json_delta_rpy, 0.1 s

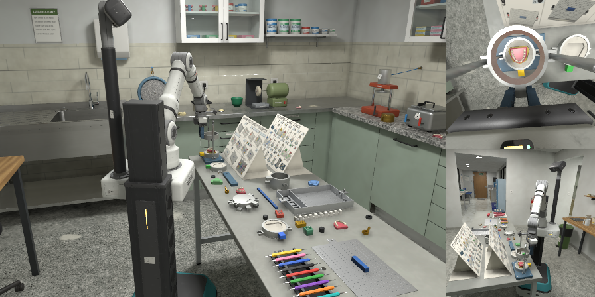R 625 -73 159, 0 -1 -100, -92 -39 0, 22. Base. Camera -1371 -449 713, 95 11 -30, 12 -99 0

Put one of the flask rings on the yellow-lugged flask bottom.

{"arm": {"position": {"x": 0.0, "y": 0.0, "z": -15.0}, "grip": 0.00}}
